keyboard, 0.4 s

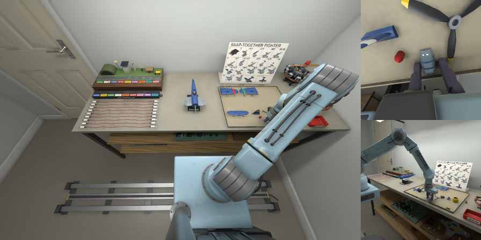R 592 703 435, 0 100 0, 100 0 1, 33. Base. Camera 722, 0 85 53, 100 0 0

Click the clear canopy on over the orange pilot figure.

> x33
